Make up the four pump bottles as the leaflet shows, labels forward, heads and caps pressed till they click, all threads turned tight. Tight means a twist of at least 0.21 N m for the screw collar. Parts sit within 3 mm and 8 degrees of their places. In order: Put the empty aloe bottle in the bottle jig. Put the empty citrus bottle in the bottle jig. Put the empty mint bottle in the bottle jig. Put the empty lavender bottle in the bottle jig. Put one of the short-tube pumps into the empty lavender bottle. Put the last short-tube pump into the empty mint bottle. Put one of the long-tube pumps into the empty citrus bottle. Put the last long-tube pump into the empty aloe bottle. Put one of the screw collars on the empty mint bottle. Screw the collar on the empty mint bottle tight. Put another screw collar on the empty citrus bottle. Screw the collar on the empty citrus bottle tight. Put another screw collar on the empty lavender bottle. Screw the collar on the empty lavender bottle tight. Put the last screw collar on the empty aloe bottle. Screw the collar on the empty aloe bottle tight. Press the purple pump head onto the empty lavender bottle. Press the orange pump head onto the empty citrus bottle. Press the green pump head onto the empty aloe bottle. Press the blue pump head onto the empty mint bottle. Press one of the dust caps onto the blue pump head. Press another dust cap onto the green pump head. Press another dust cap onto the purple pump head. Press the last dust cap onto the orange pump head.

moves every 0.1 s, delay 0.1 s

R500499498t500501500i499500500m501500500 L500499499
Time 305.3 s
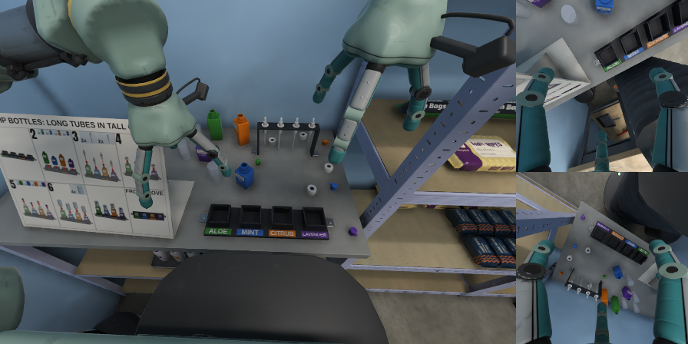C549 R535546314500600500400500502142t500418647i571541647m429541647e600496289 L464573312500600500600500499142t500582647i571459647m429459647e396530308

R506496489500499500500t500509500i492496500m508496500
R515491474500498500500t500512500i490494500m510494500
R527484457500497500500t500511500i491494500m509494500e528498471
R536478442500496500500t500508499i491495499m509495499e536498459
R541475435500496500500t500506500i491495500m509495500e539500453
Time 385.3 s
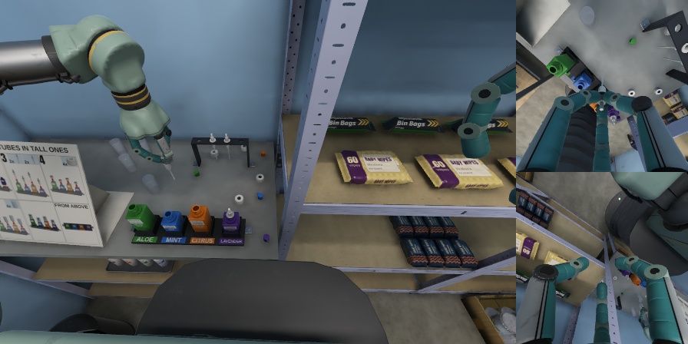C549 R557533280500600500400500494045t500469647i526515646m474515646e621497264 L439591335500600501518499598007t500511646i510495646m489494646e383529296

L493518447
L495520464
L498518480
L499513491
L500509496
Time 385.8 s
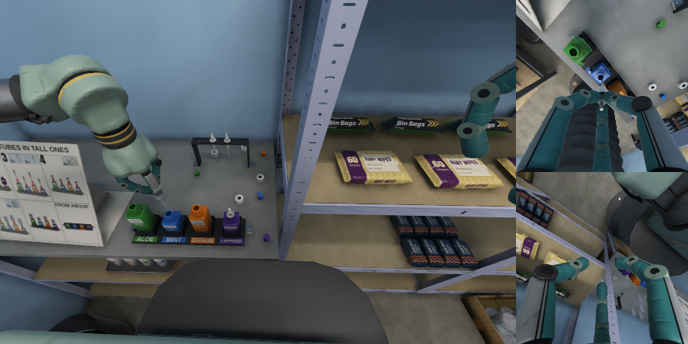C549 R557533280500600500400500494045t500469647i526515646m474515646e621497264 L437598319500600500518500598007t500511646i510495646m489494646e375534288

L500505498
hold
hold
hold
hold
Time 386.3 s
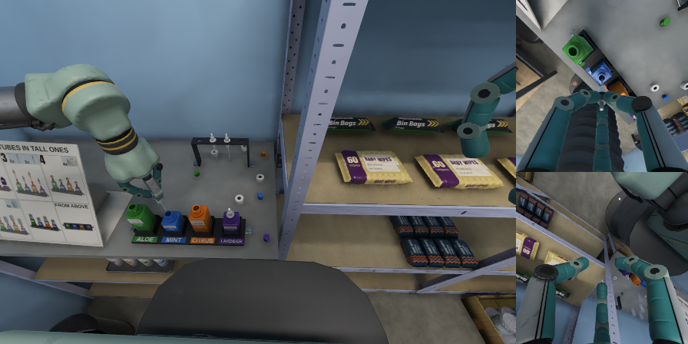C549 R557533280500600500400500494045t500469647i526515646m474515646e621497264 L437600318500600500518500598007t500511646i510495646m489494646e374536288

L500501499499500499500
L500504498498500499500
L500511498
L500520498
L500533499
L500544499
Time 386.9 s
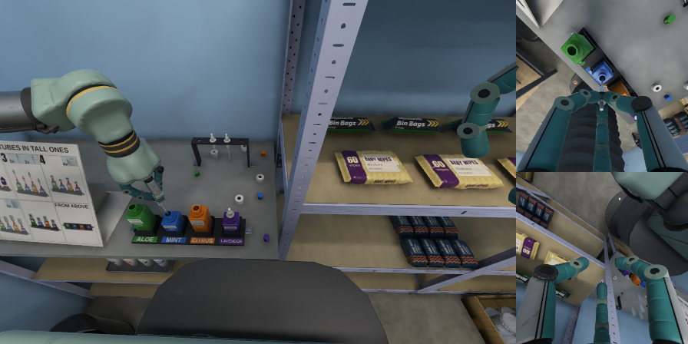C549 R557533280500600500400500494045t500469647i526515646m474515646e621497264 L437603318501600498518502598007t500511646i510495646m489494646e374537289

L501546498
L501540498
L501530498
L500521499
L500512499
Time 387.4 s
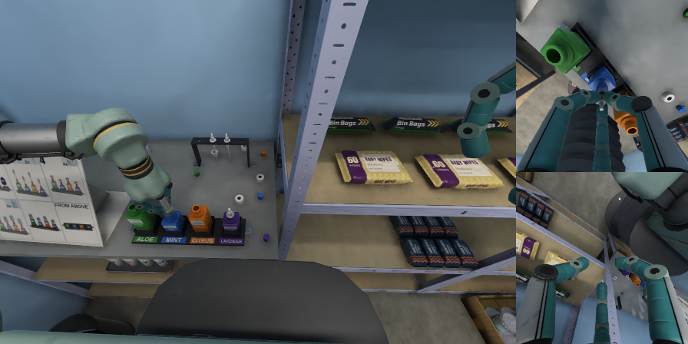C549 R557533280500600500400500494045t500469647i526515646m474515646e621497264 L438619318501600498518502598007t500511646i510495646m489494646e374546291

hold
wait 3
L500499499t500496498i495503497m506503497
L500498499t500499500i499500500m501500500
Lt500502500i501499500m499499500
L500497499t500503500i502499500m497499500
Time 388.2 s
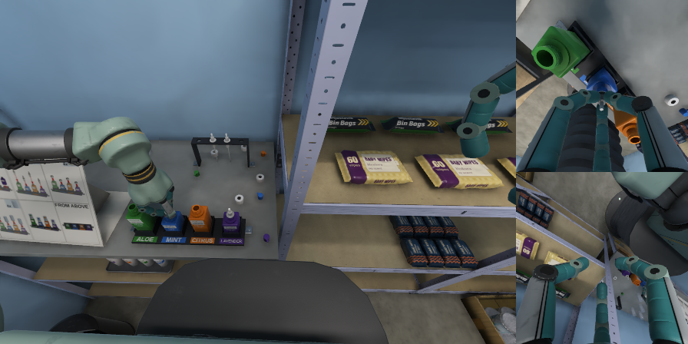C549 R557533280500600500400500494045t500469647i526515646m474515646e621497264 L437622318501600498518502598008t500512646i511494646m489494646e374548291

L500496499t500504500i503498500m497498500
L500492499t500508500i507496500m493496500
L500481499t500510500i509495500m492495500
L502470501t500504500i504498500m497498500
L509461516500497500500i501499501
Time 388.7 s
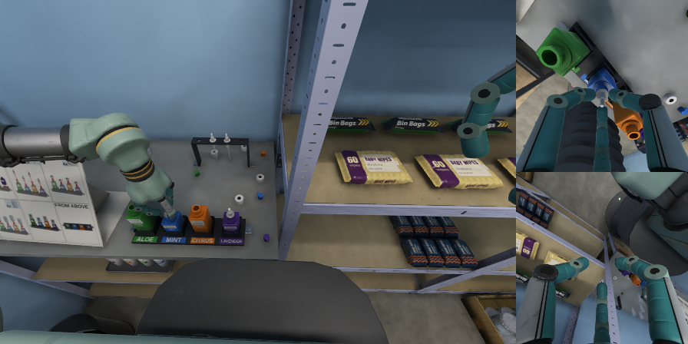C549 R557533280500600500400500494045t500469647i526515646m474515646e621497264 L437619318501600498518502598026t500522646i518490646m481490646e374547291

L519458534500494500500e523474522
L529462554500491500500
L535468566500490501500
L539474573501490501500
L541478576501490501500
